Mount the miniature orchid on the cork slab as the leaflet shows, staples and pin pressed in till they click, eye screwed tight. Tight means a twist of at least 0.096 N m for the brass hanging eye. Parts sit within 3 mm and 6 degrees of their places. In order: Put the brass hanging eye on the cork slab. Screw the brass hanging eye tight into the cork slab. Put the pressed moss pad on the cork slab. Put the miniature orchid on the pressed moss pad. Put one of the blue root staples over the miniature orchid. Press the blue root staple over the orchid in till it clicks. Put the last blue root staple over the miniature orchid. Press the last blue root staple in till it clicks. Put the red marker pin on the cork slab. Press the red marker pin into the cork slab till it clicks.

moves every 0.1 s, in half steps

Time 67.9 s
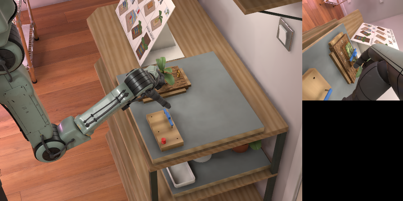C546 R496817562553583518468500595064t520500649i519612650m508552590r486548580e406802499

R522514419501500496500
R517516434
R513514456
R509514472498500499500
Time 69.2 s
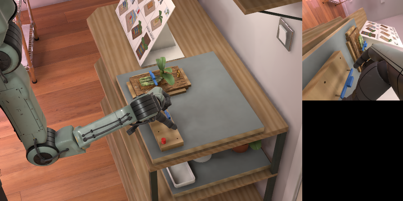C546 R500827548554582519467499594064t520500649i519612650m508552590r486548580e402803496

R500516500
hold
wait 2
Rt500502500i500496500
Rt500504500i500495500
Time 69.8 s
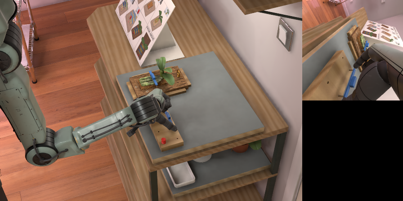C546 R500828548554582519467500595063t520500649i519611650m508552590r486548580e402803496

Ri500495500
Rt500503500i500495500
Rt500503500i500495500
Rt500503500i500495500
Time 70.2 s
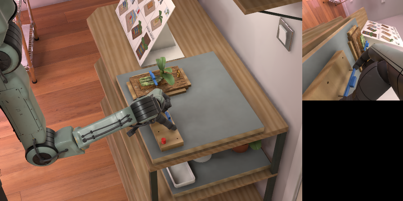C546 R500828548554582519467500595056t520504649i519605650m508552590r486548580e402803496

Rt499500500i500498500
Rt500504500i501495500m500500498r500500498
Rt500508500i501491500m500499496r500500496
Rt501510500i501490500
R500494500t500512500i500488500m500500496r500500496
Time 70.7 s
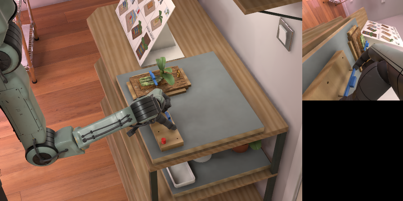C546 R500828548554582519467500595053t520505649i520603650m508552586r486548576e402803496

R500482500m500500496r500500497
R500472500i501488500m500500496r500500497
R500470500m500500496r500501497
R498470503
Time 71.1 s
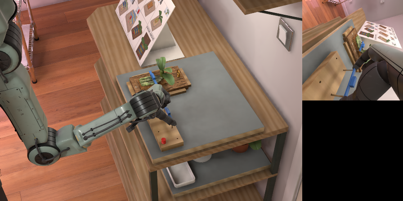C546 R500822548554582519467500595053t519505649i520603650m508552581r486549572e403802496

R496466509m500500496r500501497
R490462522
R481462540t501511500m500501497r500501497
R471464562
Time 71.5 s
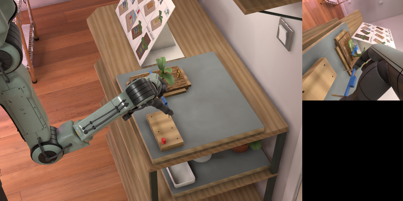C546 R496814555554582519468500595054t520505649i520603650m508553577r486550569e405802497

R462466583
R457476598500502500500m500501498r500501498
R453488603
R452502602
